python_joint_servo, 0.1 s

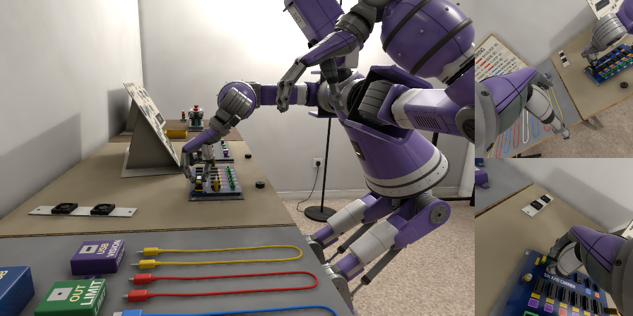R joints 125 -5 -91 77 -126 84 -90, 576 159 43, -1 6 -100, 100 -9 -2, 13, tips 14 30 125, 24 58 125, 6 58 125, -10 43 56. L joints 147 97 -61 127 100 -100 31, 348 367 259, 0 0 -100, -100 0 0, 96, tips 15 12 123, 21 -106 124, 4 -106 125, -13 -107 122. Torso joints 281. Base. Camera 565 965 317, -11 -96 -26, -99 12 1
right.servo_j([2.178, -0.079, -1.588, 1.336, -2.207, 1.469, -1.575])
right.gripper.move(0.013)
right.move_thumb(0.014, 0.030, 0.125)
right.move_index(0.024, 0.058, 0.125)
right.move_middle(0.006, 0.058, 0.125)
right.move_ring(-0.010, 0.043, 0.056)
left.servo_j([2.569, 1.698, -1.060, 2.223, 1.749, -1.746, 0.549])
left.gripper.move(0.096)
left.move_thumb(0.015, 0.012, 0.123)
left.move_index(0.021, -0.106, 0.124)
left.move_middle(0.004, -0.106, 0.125)
left.move_ring(-0.013, -0.107, 0.122)
torso.move(0.281)
base.move(0.000, 0.000, 0.000)

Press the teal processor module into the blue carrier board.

right.servo_j([2.169, -0.080, -1.595, 1.335, -2.213, 1.462, -1.570])
right.gripper.move(0.000)
right.move_thumb(0.018, 0.060, 0.114)
right.move_index(0.021, 0.045, 0.120)
right.move_middle(0.005, 0.043, 0.117)
right.move_ring(-0.010, 0.042, 0.056)
